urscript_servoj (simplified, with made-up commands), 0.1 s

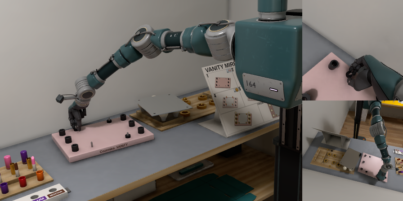R joints 66 83 -112 48 76 -38 82, 303 -810 43, 0 0 -100, -4 -100 0, 16, tips 15 31 124, 24 66 125, 6 59 125, -10 41 58, -22 41 53. Torso joints 748. Base. Camera 907 681 677, -52 -79 -32, -82 57 -7
servoj([1.1459, 1.4478, -1.9603, 0.8462, 1.3206, -0.6557, 1.4287])
rq_move(212)
set_thumb([0.015, 0.031, 0.124])
set_index([0.024, 0.066, 0.125])
set_middle([0.006, 0.059, 0.125])
set_ring([-0.010, 0.041, 0.058])
set_little([-0.022, 0.041, 0.053])
set_torso([0.748])
set_base([0.000, 0.000, 0.0000])

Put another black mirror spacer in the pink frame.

servoj([1.1449, 1.4467, -1.9609, 0.8452, 1.3209, -0.6551, 1.4293])
rq_move(177)
set_thumb([0.015, 0.022, 0.124])
set_index([0.024, 0.073, 0.125])
set_middle([0.006, 0.070, 0.125])
set_ring([-0.010, 0.041, 0.060])
set_little([-0.021, 0.040, 0.055])
set_base([0.000, 0.000, -0.0001])
